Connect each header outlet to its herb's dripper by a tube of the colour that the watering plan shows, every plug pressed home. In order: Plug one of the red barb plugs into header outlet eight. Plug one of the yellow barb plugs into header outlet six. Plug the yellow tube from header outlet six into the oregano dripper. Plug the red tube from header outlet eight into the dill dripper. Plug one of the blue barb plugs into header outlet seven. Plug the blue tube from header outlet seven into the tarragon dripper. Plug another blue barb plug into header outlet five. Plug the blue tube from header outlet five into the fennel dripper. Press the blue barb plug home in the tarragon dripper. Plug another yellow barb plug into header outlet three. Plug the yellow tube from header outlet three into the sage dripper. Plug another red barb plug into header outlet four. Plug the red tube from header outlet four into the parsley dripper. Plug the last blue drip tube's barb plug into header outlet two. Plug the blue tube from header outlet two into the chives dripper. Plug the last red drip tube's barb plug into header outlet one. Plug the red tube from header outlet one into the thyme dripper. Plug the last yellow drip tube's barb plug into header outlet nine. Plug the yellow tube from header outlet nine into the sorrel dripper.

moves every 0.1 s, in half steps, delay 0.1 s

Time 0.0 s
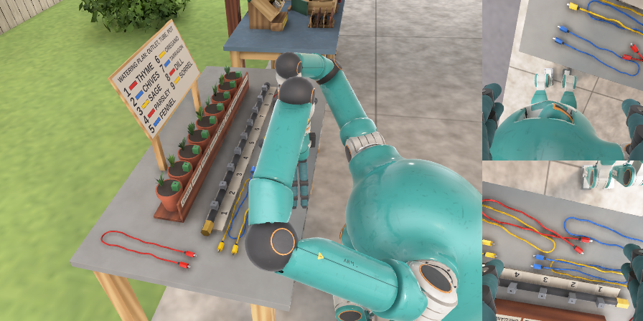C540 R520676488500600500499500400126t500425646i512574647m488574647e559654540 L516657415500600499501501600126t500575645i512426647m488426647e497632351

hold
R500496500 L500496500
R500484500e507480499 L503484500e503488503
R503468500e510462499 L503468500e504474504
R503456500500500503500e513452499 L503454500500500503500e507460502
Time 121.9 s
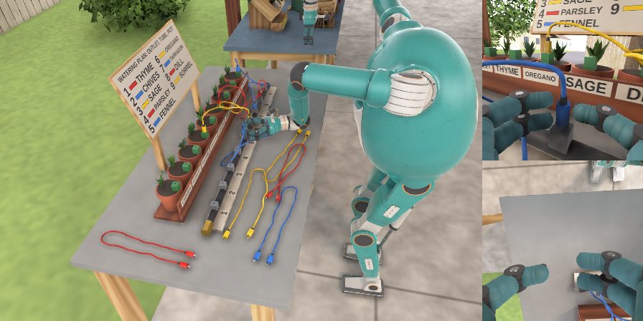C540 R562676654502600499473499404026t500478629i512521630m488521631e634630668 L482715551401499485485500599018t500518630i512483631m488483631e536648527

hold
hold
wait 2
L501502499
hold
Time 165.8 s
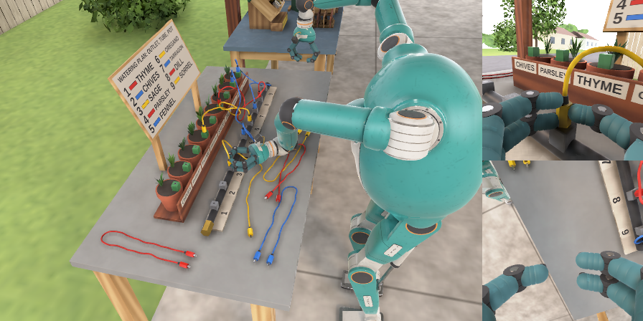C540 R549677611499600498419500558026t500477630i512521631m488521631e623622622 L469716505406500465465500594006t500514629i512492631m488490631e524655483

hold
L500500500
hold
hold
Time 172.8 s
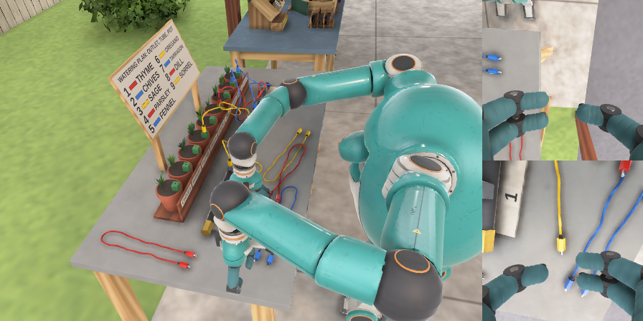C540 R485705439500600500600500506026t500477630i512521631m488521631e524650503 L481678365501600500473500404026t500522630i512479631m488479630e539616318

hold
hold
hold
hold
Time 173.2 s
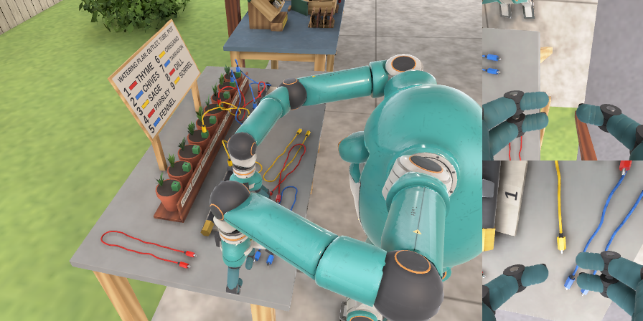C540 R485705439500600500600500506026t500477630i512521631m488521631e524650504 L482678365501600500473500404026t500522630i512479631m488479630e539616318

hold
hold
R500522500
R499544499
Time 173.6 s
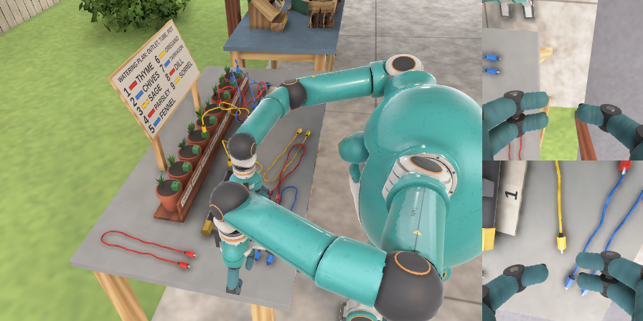C540 R485706439500600500600500506026t500477630i512521631m488521631e524651503 L482678365501600500473500404026t500522630i512479631m488479630e539616318

R499564499
R499572499
R499574499
R499568499
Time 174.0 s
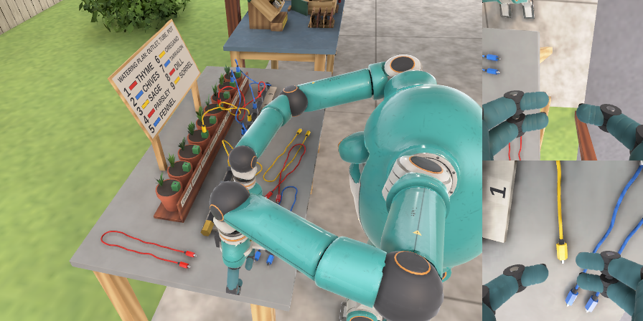C540 R485720439501600500600499506026t500477630i512521631m488521631e525659502 L482678365501600500473500404026t500522630i512479631m488479630e539616318

R500554500
R501540499
R500524500
R500514500
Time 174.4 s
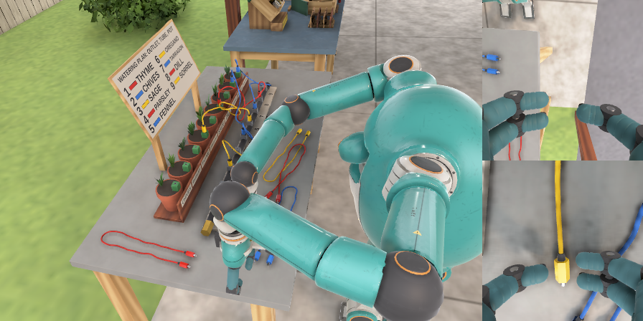C540 R485731439500600500600500506026t500477630i512521631m488521631e526664500 L482678365501600500473500404026t500522630i512479631m488479630e539616318

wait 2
R500500500
hold
Rt500504500i500496500m500496500
Rt500505500i500495500m500495500
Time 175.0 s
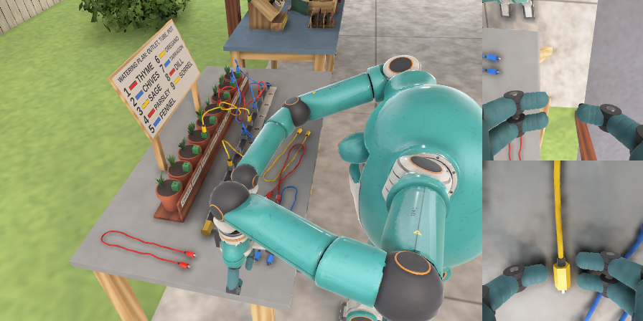C540 R485732439500600500600500506026t500477630i512521631m488521631e527665500 L482678365501600500473500404026t500522630i512479631m488479630e539616318

Ri500495500m500495500
Rt500504500i500495500m500495500
Ri500495500m500495500
Rt500503500i500495500m500495500
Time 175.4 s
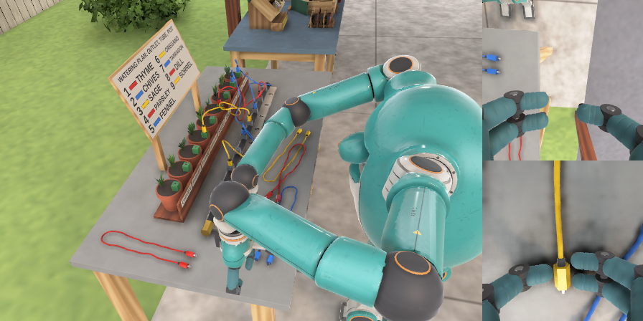C540 R485732439500600500600500506015t500483630i512515631m488515631e527665500 L482678365501600500473500404026t500522630i512479631m488479630e539616318

Rt500504499i500495500m500495500
Rt500499499i500495500m500500499
Rt500503497i500497498m500497498
Rt500510493i500493495m500491495
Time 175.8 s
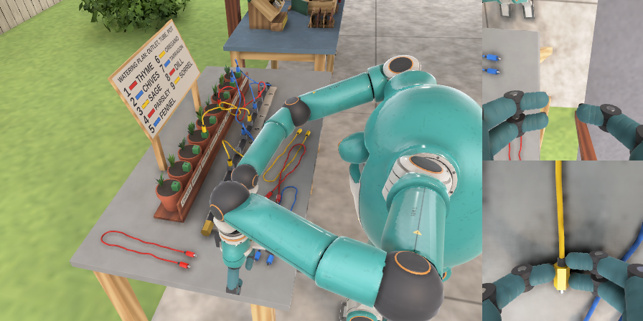C540 R485732439500600500600500506011t500483630i512510631m488513631e527665500 L482678365501600500473500404026t500522630i512479631m488479630e539616318

Rt500517490i500489492m500487493
Rt500513493i500490495m500489495
Rt500510495i500492496m500491496
Ri500492496m500491496
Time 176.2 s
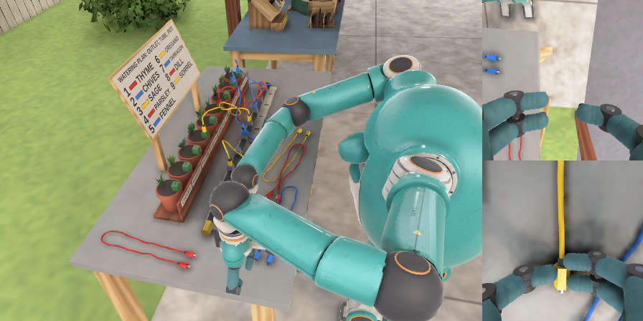C540 R485732439500600500600500506006t500486628i512509630m488511630e527665500 L482678365501600500473500404026t500522630i512479631m488479630e539616318

Rt500511494i500491496m500490496
Ri500491495
Rt500512493i500490495m500489495
R500500500t500513492
R500486503499502501500i500489494m500488494
R501466507496508504500
R502448517490522510500t500515491i500488493m500487493
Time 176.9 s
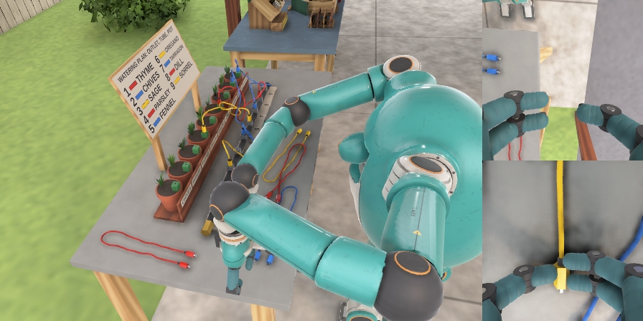C540 R485729439499600499600501505006t500486629i512508630m488511630e526663503 L482678365501600500473500404026t500522630i512479631m488479630e539616318

R505438526481536515500e504482582
R508436540470550518500
R510436548461562517500t500516489i500487492m500486492
R511438553456568515500
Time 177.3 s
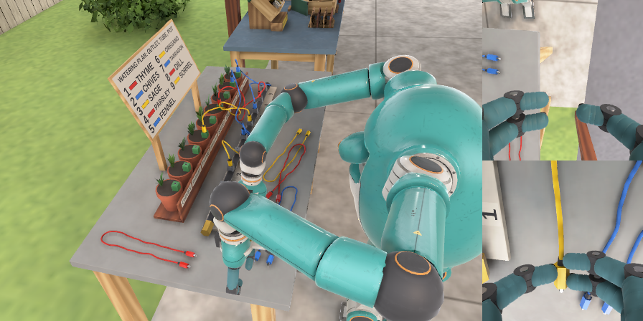C540 R486716445485598484596511473006t500487629i512508631m488511630e530662525 L482678365501600500473500404026t500522630i512479631m488479630e539616318

R511440555452570513500
R513448563446568510500t500517488i500486491m500484491
R514456567442566506500
R514468575439564500500t500518488i500485491
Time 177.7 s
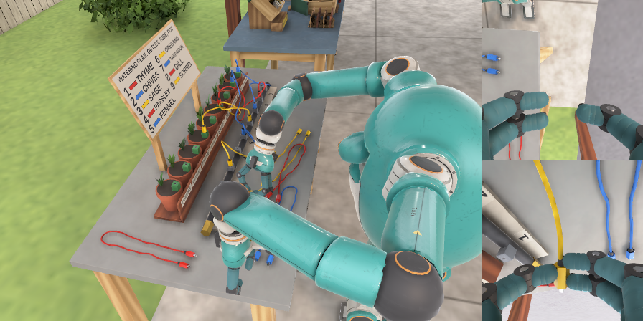C540 R488703458462585463568499427006t500487629i512508630m488511630e545670549 L482678365501600500473500404026t500522630i512479631m488479630e539616318

R514476584436562497500
R515482588436558494500
R515484588434554491500t500519487i500485490m500483490
R516484590431552488500
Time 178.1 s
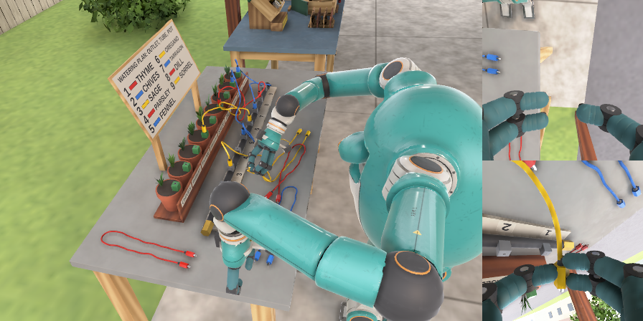C540 R490697476443564449530458414005t500487630i512508631m488511631e571681565 L482678365501600500473500404026t500522630i512479631m488479630e539616318

R515484591431550486500e628544527
R513484592431548483500
R515484594430546481500
R515484594433544481500
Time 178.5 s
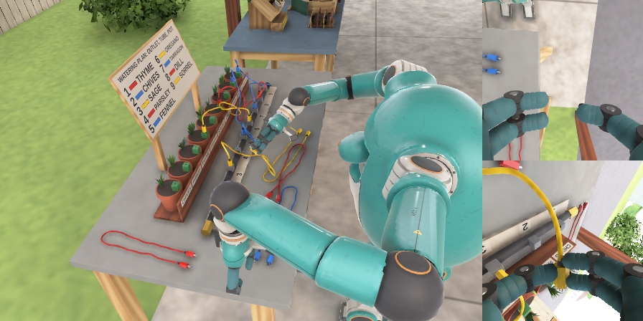C540 R493693496429544444494418443005t500487630i512508631m488511631e597688569 L482678365501600500473500404026t500522630i512479631m488479630e539616318

R513484595433542481500
R512482594433540481500
R506482594434538480500
R494484589437536480500e539526480
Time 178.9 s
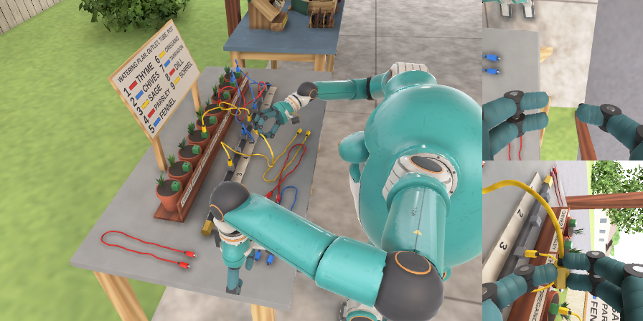C540 R496689516418528450470405496005t500487630i512508631m488511631e614691568 L482678365501600500473500404026t500522630i512479631m488479630e539616318

R481488582438536482500e515532475
R464492576438536484500
R449494571441536487500
R438496568442536489500
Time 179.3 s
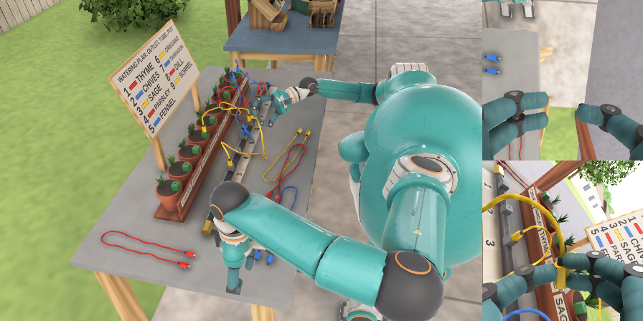C540 R490686534409518462464420548005t500487630i512508631m488511631e613698563 L482678365501600500473500404026t500522630i512479631m488479630e539616318

R436496566444534490500
R436496564445534494500
R439498561446534499500
R442506555446534502500
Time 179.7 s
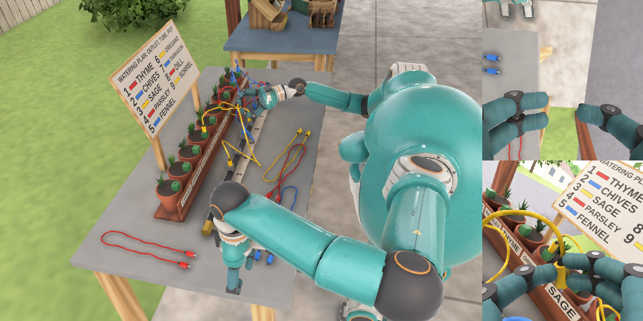C540 R476685549403512480477451584005t500487630i512508631m488511631e601707554 L482678365501600500473500404026t500522630i512479631m488479630e539616318

R447514548449532504500
R454528533452528507500
R463538519457524510500
R467536509470518509500
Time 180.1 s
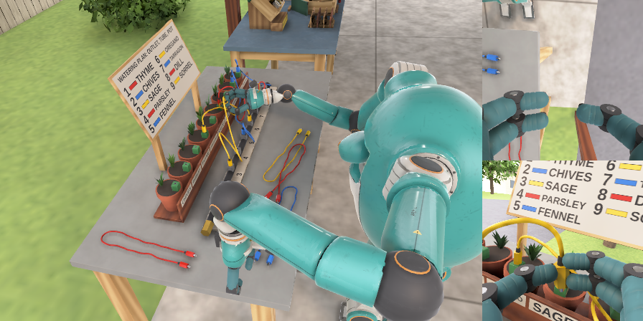C540 R465689559400504498498486599005t500487630i512508631m488511631e590715539 L482678365501600500473500404026t500522630i512479631m488479630e539616318

R469526502481512507500
R469514502490508504500
R466508502496504501500
R465502503
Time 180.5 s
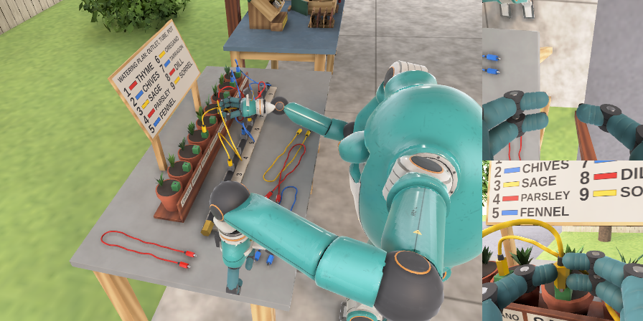C540 R458694560400500506506499600005t500487630i512508631m488511631e583716533 L482678365501600500473500404026t500522630i512479631m488479630e539616318

R466500502
R474500502
R484502501
R492500500
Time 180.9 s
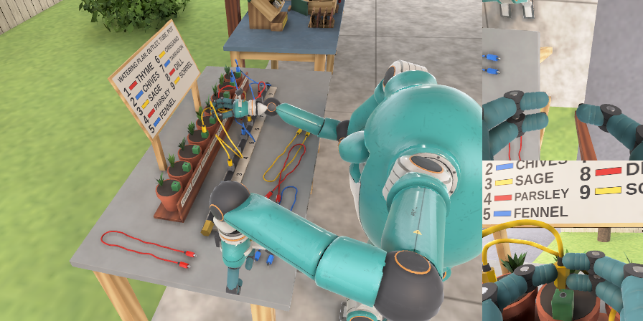C540 R452694560400500506506500600005t500487630i512508631m488511631e578714534 L482678365501600500473500404026t500522630i512479631m488479630e539616318

hold
hold
hold
R503502500503500497500
R506504500506500497500
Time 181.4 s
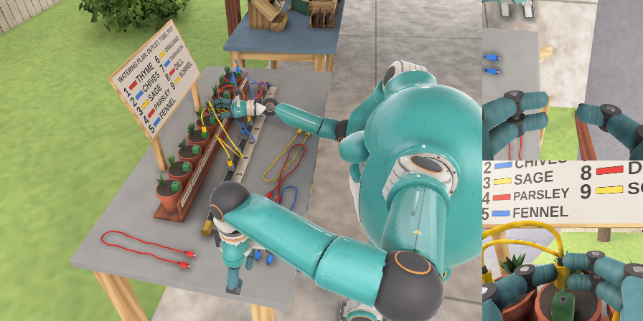C540 R451694560400500506506499600005t500487630i512508631m488511631e578714534 L482678365501600500473500404026t500522630i512479631m488479630e539616318

R506510500
R503516500501500499500
R500520500
R500522500
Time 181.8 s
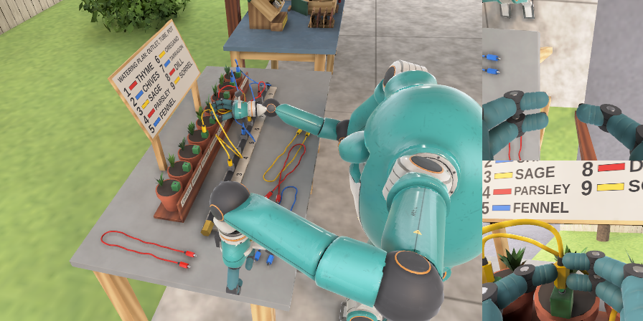C540 R452696560400501506506497600005t500487630i512508631m488511631e580714534 L482678365501600500473500404026t500522630i512479631m488479630e539616318

R500528500
R500536500
R500534500
R500528500
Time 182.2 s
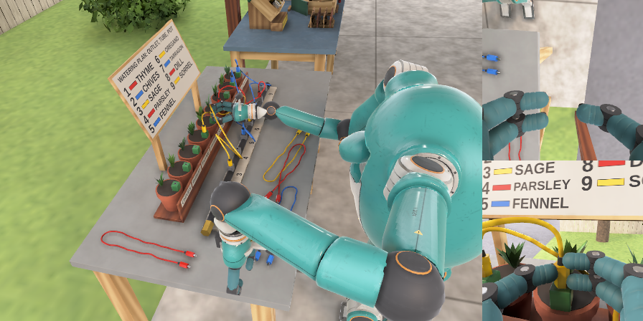C540 R452698560400500506506496600005t500487630i512508631m488511631e580714535 L482678365501600500473500404026t500522630i512479631m488479630e539616318

R500518500
R500510500
R500508500
hold
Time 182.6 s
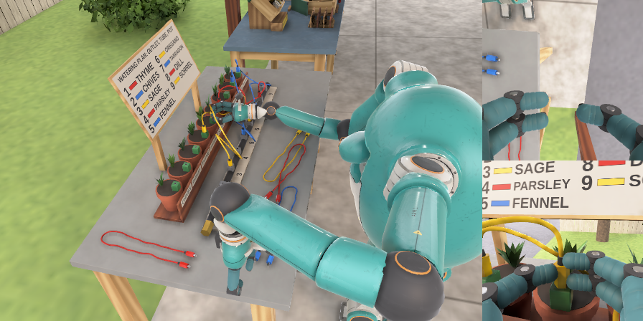C540 R452698560400501506506496600005t500487630i512508631m488511631e580714535 L482679365501600500473500404026t500522630i512479631m488479630e539616318

hold
hold
R499500501500500500500
hold
hold
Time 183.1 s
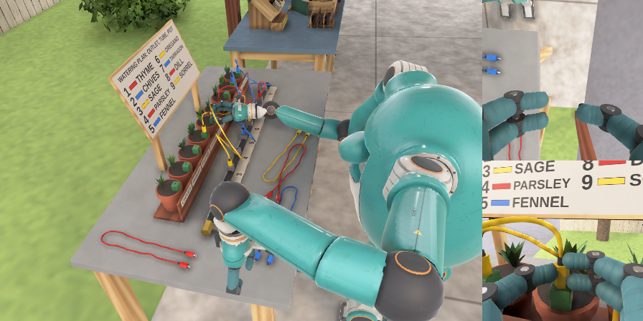C540 R452698560400501506506496600005t500487630i512508631m488511631e580714535 L482678365501600500473500404026t500522630i512479631m488479630e539616318

hold
R500500500
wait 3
Ri500484490
Rt500516489i500487492m500486492
Rt500506495i500498496m500496496
Rt500495499i500509499m500507499
Rt500491500i500513500m500510500
Rt500490501i500514501m500511501
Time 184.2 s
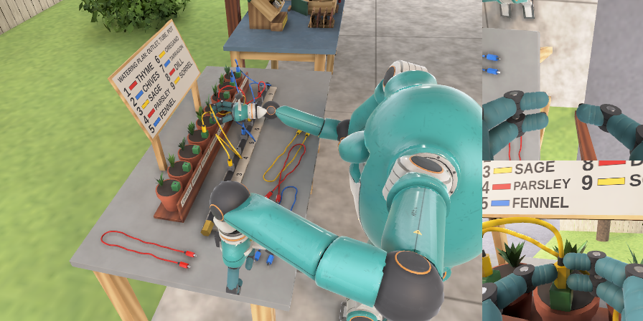C540 R452698560400501506506496600010t500485629i512512630m488513630e580714535 L482678365501600500473500404026t500522630i512479631m488479630e539616318

Rt500494501i500507501m500510501
Rt500498500
Rm500505500
hold
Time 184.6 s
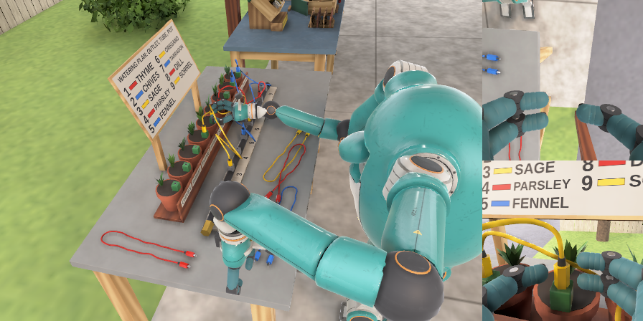C540 R452698560400501506506496600028t500477630i512522631m488523630e580714535 L482678365501600500473500404026t500522630i512479631m488479630e539616318

hold
R507500499499500496500m500501501
R518498499499498490500m500500501
R533494497501498477500m500499501
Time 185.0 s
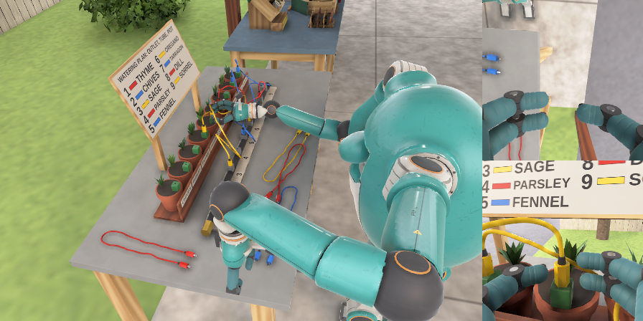C540 R454698560400504506506497600028t500477629i512521631m488524631e581715534 L482678365501600500473500404026t500522630i512479631m488479630e539616318

R548492495501498463500
R557490490504498452500m500497500
R557488484513496444500
R550488471528488445500
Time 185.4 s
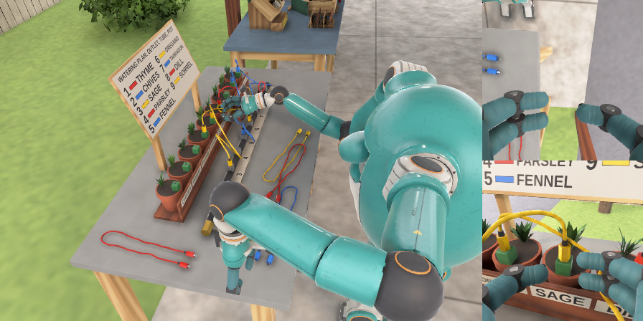C540 R465697558407537505502490600027t500477629i512521631m488522631e581714536 L482678365501600500473500404026t500522630i512479631m488479630e539616318

R541492456544474453500
R534494443555460459500
R528496434560452465500
R526496431562446469500
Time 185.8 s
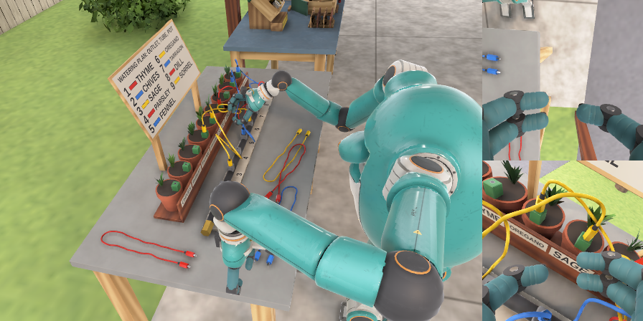C540 R474696546421562504470457585027t500477629i512521631m488521631e579705548 L482678365501600500473500404026t500522630i512479631m488479630e539616318

R526496431560440470500
R526496431556436472500
R526498431553434472500
R523496431550432471500
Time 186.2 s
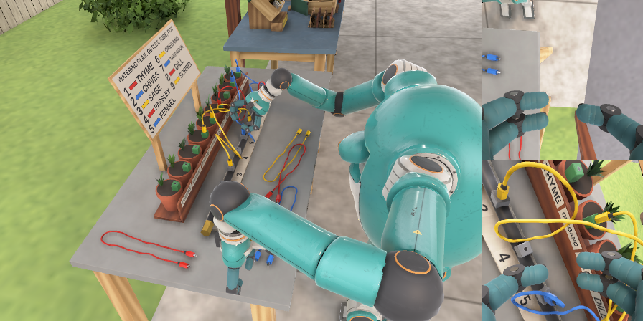C540 R480695531435576501429439537027t500477629i512521631m488521631e574694557 L482678365501600500473500404026t500522630i512479631m488479630e539616318

R524496433546430473500
R526496431542428474500
R526498431540424475500
R523496431537422475500e450436506
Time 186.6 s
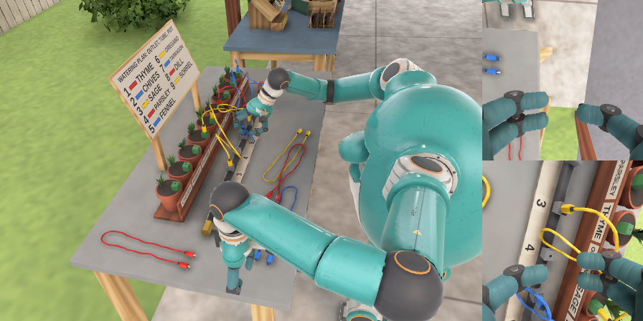C540 R486695516451587498416453473027t500477629i512521631m488521631e564682559 L482678365501600500473500404026t500522630i512479631m488479630e539616318

R523496431532422475500e452428505
R524496433527420477500e453426500
R526498431523418478500e454428492
R526500434520416478500e454442483
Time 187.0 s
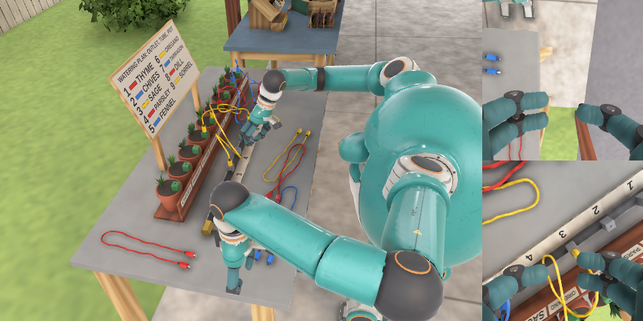C540 R492695501470595495444478420027t500477629i512521631m488521631e553667559 L482678365501600500473500404026t500522630i512479631m488479630e539616318

R524498433516414479500e454456472
R524504435510416479500e458458471
R521512441506414480500e464470468
R517528451505414482500
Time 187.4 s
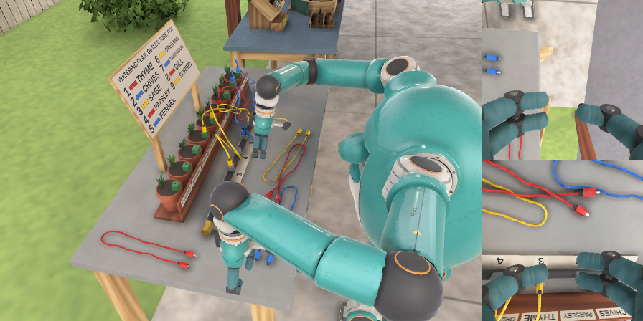C540 R498696488489599492502492400027t500477629i512521631m488521631e544658553 L482678365501600500473500404026t500522630i512479631m488479630e539616318

R514544459500412483500
R511556468495412483500
R511564473490414484500
R508556479490428487500
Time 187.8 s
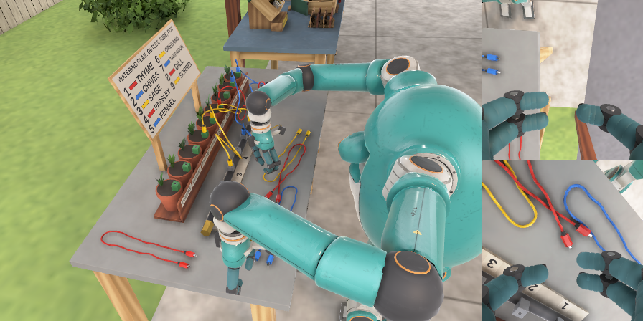C540 R501707480510599488561485422027t500477629i512521631m488521631e540663546 L482678365501600500473500404026t500522630i512479631m488479630e539616318

R505540485492450491500
R503522492494470497500
R501510499
hold
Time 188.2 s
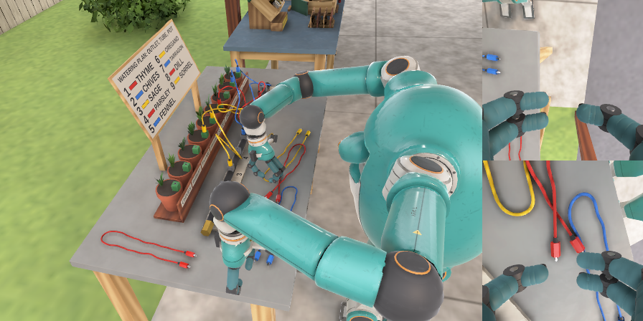C540 R502713478517598488578479441027t500477629i512521631m488521631e539666543 L482678365501600500473500404026t500522630i512479631m488479630e539616318

hold
R500502500
R499522499500502500500
R499544499499506499500
R500558497499506499500
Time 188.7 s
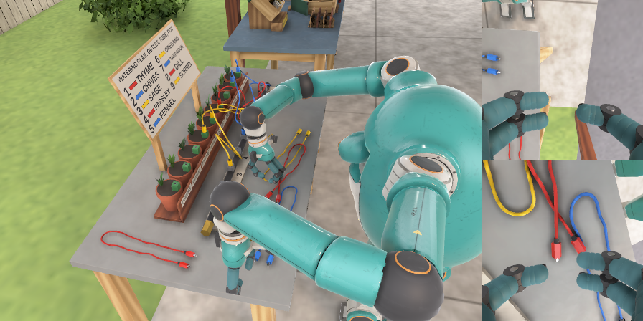C540 R502716478517598487577479440027t500477629i512521631m488521631e540668543 L482678365501600500473500404026t500522630i512479631m488479630e539616318

R500564497500506500500
R499556499
R500542500
R500526500
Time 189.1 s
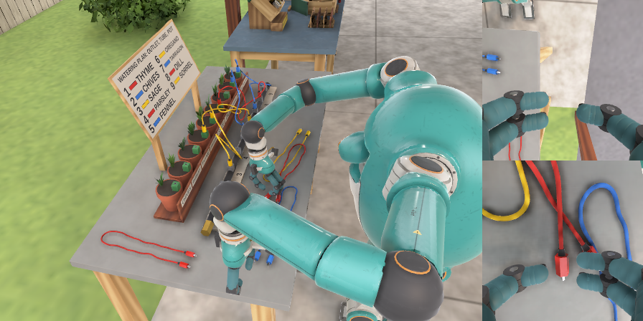C540 R502729477517598487575479437027t500477629i512521631m488521631e542674541 L482678365501600500473500404026t500522630i512479631m488479630e539616318

R500516500
R500506500
hold
hold
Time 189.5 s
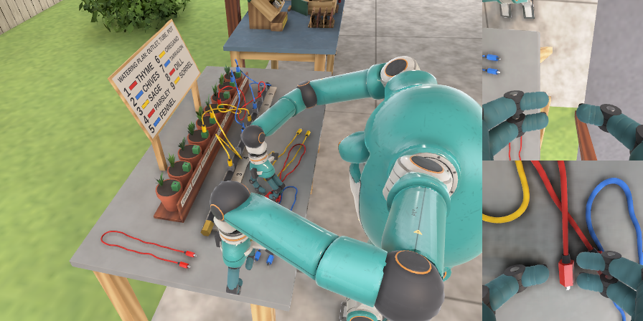C540 R501731477516598487575479437026t500478629i512521631m488521631e542675541 L482678365501600500473500404026t500522630i512479631m488479630e539616318

hold
hold
Rt500503501i500496500m500495500
Rt500504501i500495500
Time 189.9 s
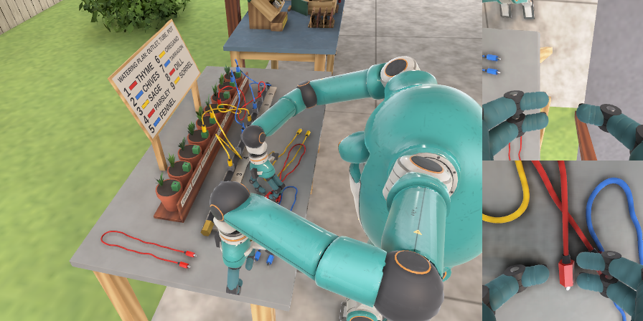C540 R501731477516598487575480437026t500478629i512521631m488521631e542675541 L482678365501600500473500404026t500522630i512479631m488479630e539616318

R501504499499500499500i500495500m500494500
Rt500504501i500495500m500494500
Rt500503500i500495500m500494500
Rt500503500i500495500m500494500
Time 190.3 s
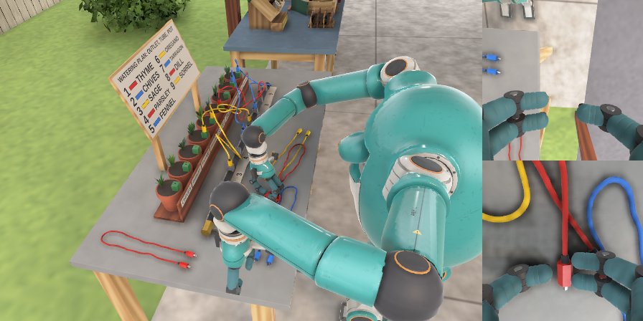C540 R501731477515598487575480437015t500482630i512515631m488514631e542675541 L482678365501600500473500404026t500522630i512479631m488479630e539616318

Rt500503500i500495500m500500499
Rt500504500i500495499
Rt500499500i500499499m500498499
Rt500506496i500494496m500492497
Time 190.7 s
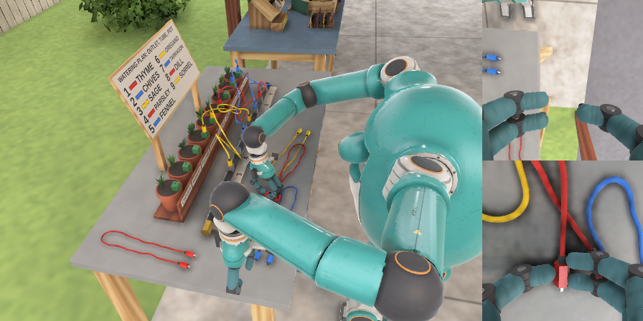C540 R501731477516598487575479437010t500485629i512511631m488513630e542675541 L482678365501600500473500404026t500522630i512479631m488479630e539616318

Rt500512492i500489493m500487494
Rt500517489i500485491m500485492
hold
Rt500516490i500484490m500485491
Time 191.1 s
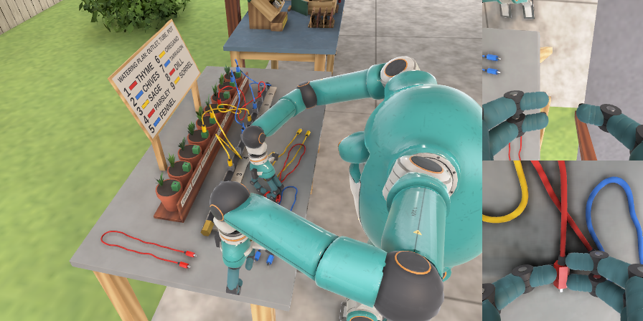C540 R502731477516598486575479437007t500486628i512511631m488510630e542675541 L482678365501600500473500404026t500522630i512479631m488479630e539616318

Ri500484490m500484491
hold
Rt500516491
R501498501
R498484504503498503500
